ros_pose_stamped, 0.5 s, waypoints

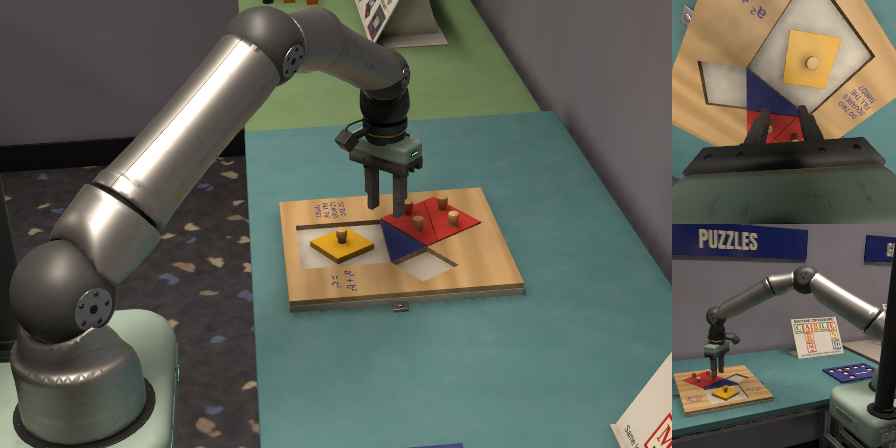R 465 502 68, 0 0 -100, -71 70 0, 40. Base. Camera 264 -1077 913, 7 87 -48, 99 -9 -3
pose: {position: {x: 0.4649, y: 0.5017, z: 0.0680}, orientation: {x: 0.384, y: -0.923, z: 0.000, w: 0.000}}
gripper: {position: 0.0404}
base: {forward: 0.0000, left: 0.0000, turn_left: 0.000}

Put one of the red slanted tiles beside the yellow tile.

pose: {position: {x: 0.5174, y: 0.5097, z: 0.0614}, orientation: {x: 0.385, y: -0.923, z: 0.000, w: -0.002}}
base: {forward: 0.0000, left: -0.0001, turn_left: 0.000}
